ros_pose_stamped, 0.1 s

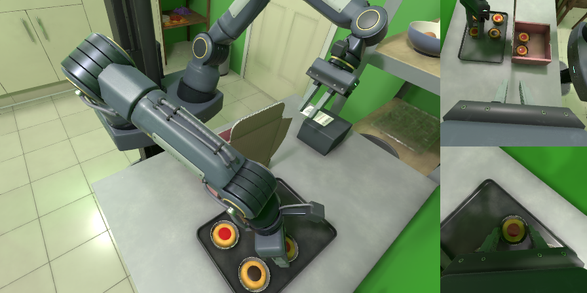R 705 -70 27, 32 34 -88, 73 -69 0, 60. L 522 181 168, -1 -54 -84, -100 2 0, 24. Base. Camera 750 -317 524, -51 46 -72, 61 79 7
right_pose: {position: {x: 0.7049, y: -0.0697, z: 0.0271}, orientation: {x: -0.892, y: -0.384, z: -0.220, w: 0.095}}
right_gripper: {position: 0.0605}
left_pose: {position: {x: 0.5222, y: 0.1809, z: 0.1682}, orientation: {x: 0.671, y: -0.686, z: 0.196, w: 0.200}}
left_gripper: {position: 0.0245}
base: {forward: 0.0000, left: 0.0000, turn_left: 0.000}

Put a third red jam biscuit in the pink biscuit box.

right_pose: {position: {x: 0.7047, y: -0.0696, z: 0.0401}, orientation: {x: -0.892, y: -0.384, z: -0.221, w: 0.095}}
right_gripper: {position: 0.0568}
base: {forward: 0.0001, left: -0.0001, turn_left: 0.000}
